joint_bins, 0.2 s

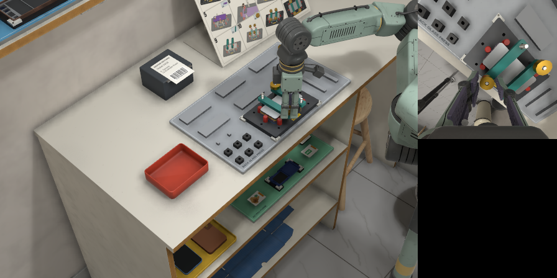R joints 63 102 -70 128 112 -98 26, 575 21 929, 0 0 -100, 68 -73 0, 35. Torso joints 604. Base. Camera -127 984 2080, 50 -46 -73, -72 -69 -5

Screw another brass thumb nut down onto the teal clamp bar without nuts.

128 128 129 128 128 128 37 75 128 128 128 128
